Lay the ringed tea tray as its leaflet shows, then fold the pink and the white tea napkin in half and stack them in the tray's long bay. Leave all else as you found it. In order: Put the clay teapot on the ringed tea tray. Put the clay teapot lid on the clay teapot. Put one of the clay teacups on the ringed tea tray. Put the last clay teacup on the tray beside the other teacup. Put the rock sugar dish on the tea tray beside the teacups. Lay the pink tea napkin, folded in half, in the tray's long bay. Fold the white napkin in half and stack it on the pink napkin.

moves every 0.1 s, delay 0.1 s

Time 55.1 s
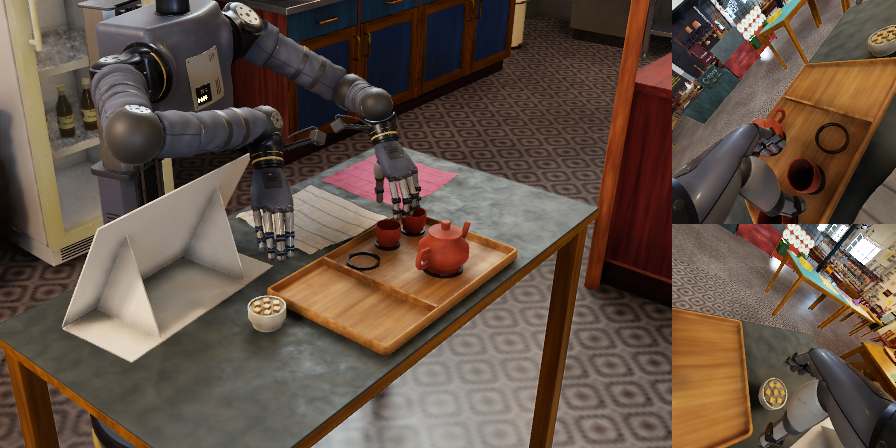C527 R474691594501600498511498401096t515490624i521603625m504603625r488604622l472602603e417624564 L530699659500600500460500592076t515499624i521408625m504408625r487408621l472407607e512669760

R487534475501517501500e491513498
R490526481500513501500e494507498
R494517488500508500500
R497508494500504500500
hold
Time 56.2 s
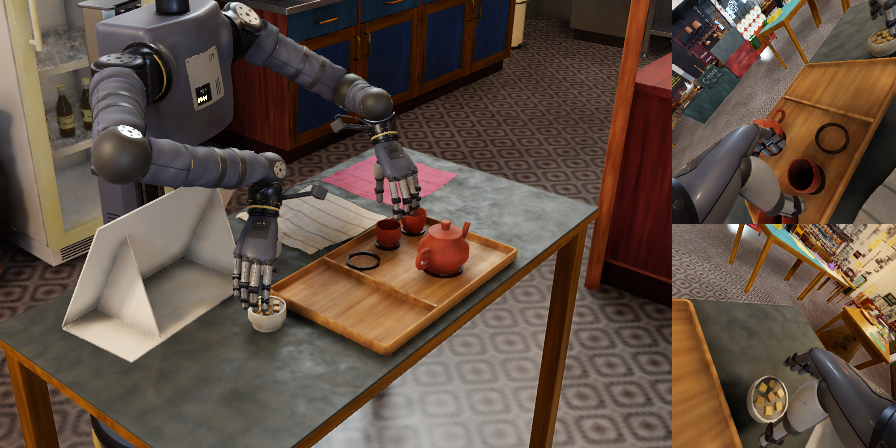C527 R469707584499600500487500401096t515490624i521603625m504603625r488604622l472602603e414630564 L530699659500600500460500592076t515499624i521408625m504408625r487408621l472407607e512669760

R501520500
R501518501
R501512500
R500506500
hold
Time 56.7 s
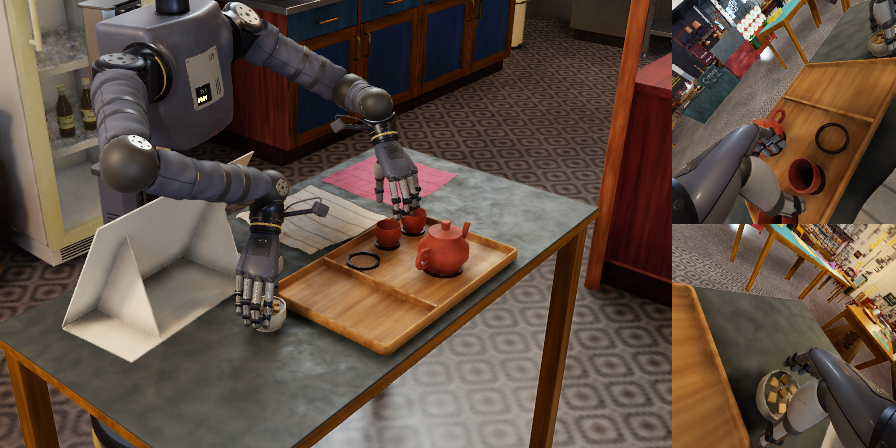C527 R469715584499600500487500401096t515490624i521603625m504603625r488604622l472602603e416634564 L530699659500600500460500592076t515499624i521408625m504408625r487408621l472407607e512669760

hold
Rt500506501i500495500m500496500r500496500l500499501
Rt500514501i500488500m500488500r500488500l500493503
Ri500488500m500488500r500488500
Rt500510500i500489500m500488500r500488500l500493503
Rt500508499i500495500m500495500r500495500l500493503
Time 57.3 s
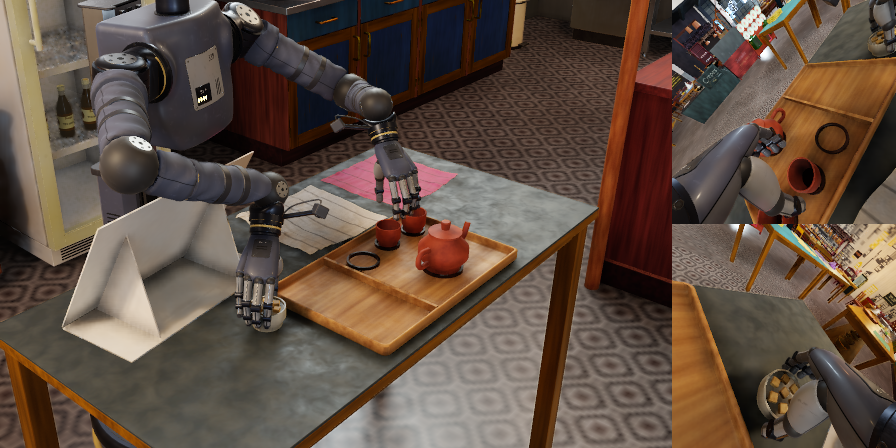C527 R469715584499600500487500401073t515503625i521591625m504592625r488592622l472596606e416634564 L530699659500600500460500592076t515499624i521408625m504408625r487408621l472407607e512669760

Rt500503499i500495500m500495500r500495500l501491503
Rt500501500i500499500m500499500r500495500l501492502
Rt500507500i500496500m500497499
Rt500515500i500493500m500497499
Rt500518500i500492500m500496500
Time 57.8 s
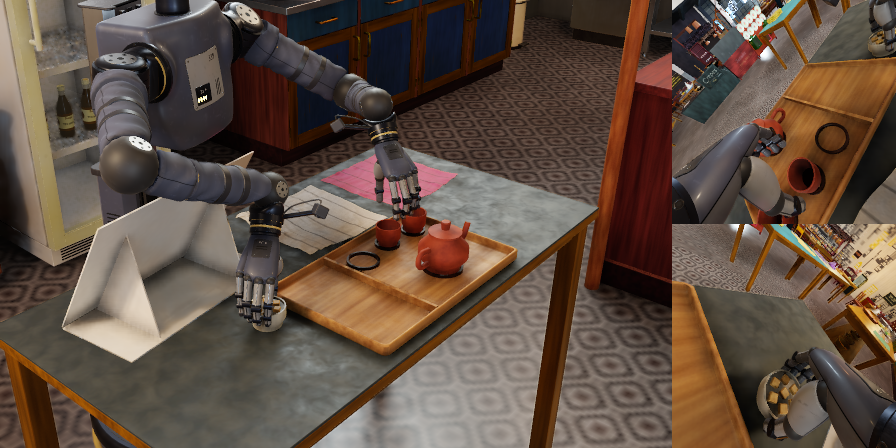C527 R469715584499600500487500401067t515505624i521588625m504588625r488584622l473586609e416634564 L530699659500600500460500592076t515499624i521408625m504408625r487408621l472407607e512669760

R500499500t501518499i500489500m500493500r500498500l500498500
R500494500r500497500
R500488500
R500481500i499489500e496489498
R500476501e496487498
